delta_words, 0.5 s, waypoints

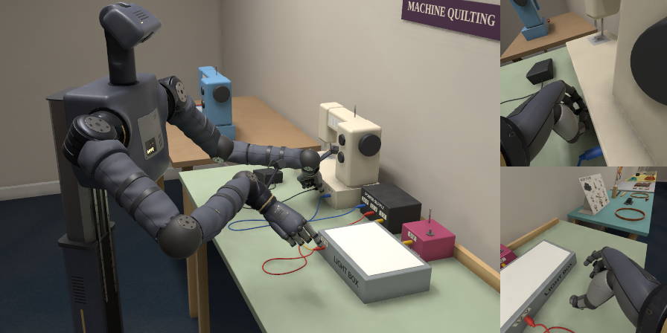R 149 733 1370, 52 79 33, 53 0 -85, 48, tips 15 4 124, 15 89 125, 6 43 74, -10 40 66, -21 39 59. L 251 864 1974, 39 91 14, 33 0 -94, 0, tips 15 -36 106, 19 -56 108, 7 -45 63, -10 -43 56, -22 -42 51. Base. Camera 894, 0 36 93, 100 1 0

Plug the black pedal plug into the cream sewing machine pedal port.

R away 1t500500500i499500500m500500499r500500500l500500500 L right 7 away 1 tipaway 0t502489494i502512493m500499498r499499499l500499499 B500500501
